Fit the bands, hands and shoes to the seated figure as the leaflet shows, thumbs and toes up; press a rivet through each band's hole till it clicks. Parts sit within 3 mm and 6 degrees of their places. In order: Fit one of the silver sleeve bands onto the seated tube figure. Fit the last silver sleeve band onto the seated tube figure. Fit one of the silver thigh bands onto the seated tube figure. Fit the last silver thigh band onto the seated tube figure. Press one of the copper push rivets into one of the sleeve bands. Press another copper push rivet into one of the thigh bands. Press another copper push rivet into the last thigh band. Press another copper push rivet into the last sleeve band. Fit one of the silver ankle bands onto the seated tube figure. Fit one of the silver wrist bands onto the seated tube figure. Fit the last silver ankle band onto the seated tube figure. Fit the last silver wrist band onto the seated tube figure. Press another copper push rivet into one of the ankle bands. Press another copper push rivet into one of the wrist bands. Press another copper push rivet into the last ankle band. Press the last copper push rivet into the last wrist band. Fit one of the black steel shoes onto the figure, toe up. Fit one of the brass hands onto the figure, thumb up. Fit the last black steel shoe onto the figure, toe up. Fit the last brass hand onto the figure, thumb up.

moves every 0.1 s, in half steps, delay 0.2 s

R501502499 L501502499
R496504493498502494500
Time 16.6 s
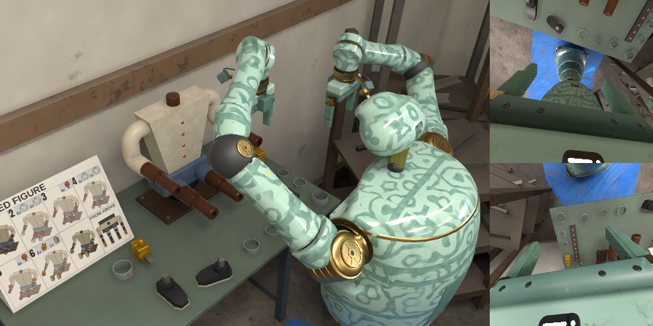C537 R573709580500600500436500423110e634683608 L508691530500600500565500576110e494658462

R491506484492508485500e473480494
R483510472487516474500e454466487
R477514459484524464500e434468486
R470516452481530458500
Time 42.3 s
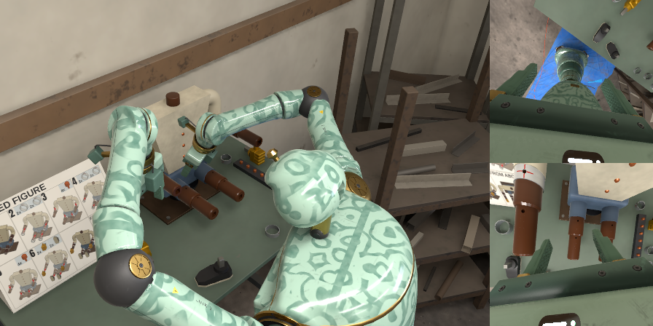C537 R465745563470588536541478588069e551689565 L449691454500600500543500590110e454658385

R602580521499470445500e521542512
R602580521497470445500e518540509
R602578521497470445500e515540508
R600574522497468445500e512538505
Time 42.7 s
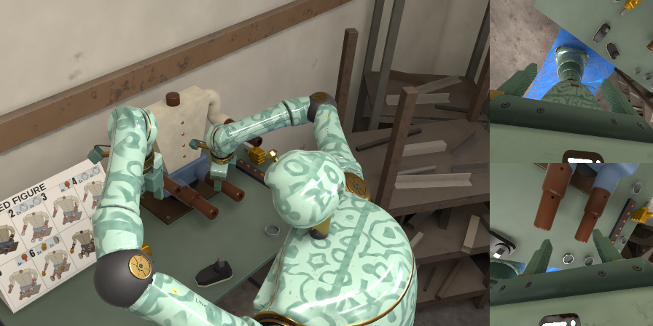C537 R487761567498594534508467594069e557695567 L449691454500600500543500590110e454658385

R597570521496468446500e511538504
R597570521496470446500e508540503
R597566521497470448500e510540502
R596564522497470448500e507540501
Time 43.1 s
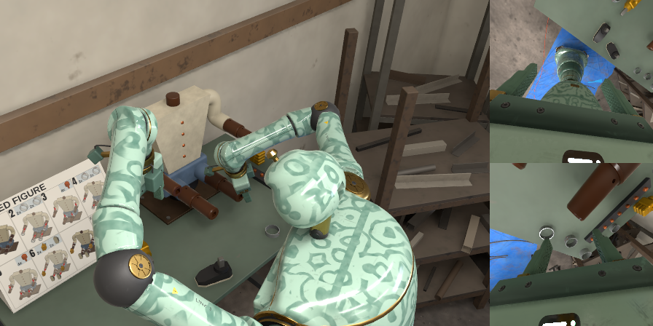C537 R508777572526590534474473592069e560704569 L449691454500600500543500590110e454658385

R591562522496472451500e509542500
R583560524494476456500
R564554522497484470500
R542544517500494487500
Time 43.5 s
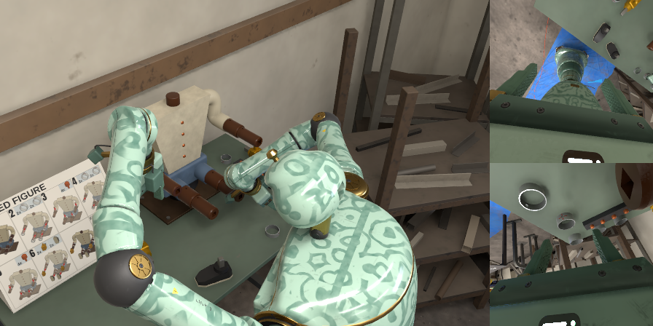C537 R528791577550577540447491584069e562713569 L449691454500600500543500590110e454658385

R521526510500498496500
R508512503
hold
hold
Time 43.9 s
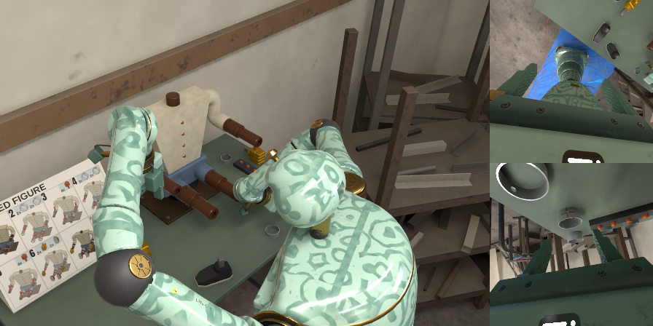C537 R538800581558569543440501580069e563718568 L449691454500600500543500590110e454658385

R510518506499500503500
R521536516
R527542518501500502500
R524542517
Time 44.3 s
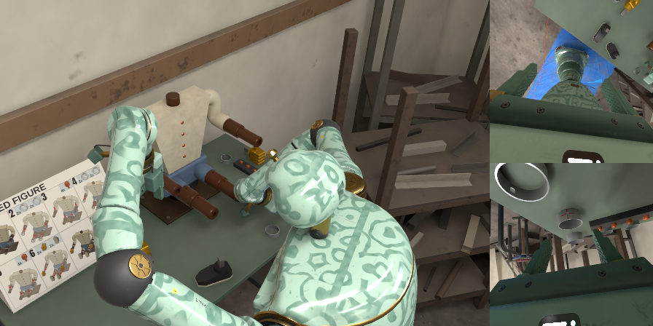C537 R539801581557570542440501580069e563718568 L449691454500600500543500590110e454658385

R521538516
R518532513
R511520508
hold
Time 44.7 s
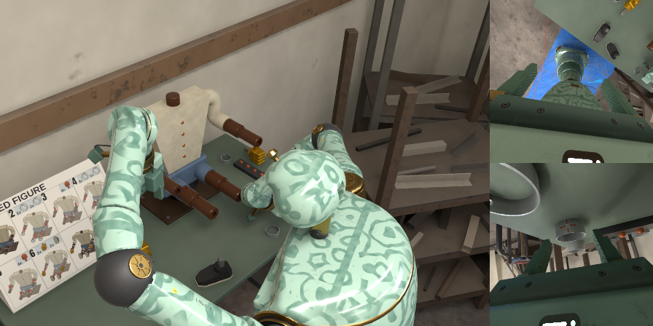C537 R544810585557570543440500580069e565721568 L449691454500600500543500590110e454658385

hold
R501500497501500502479
hold
R500502500500500500500
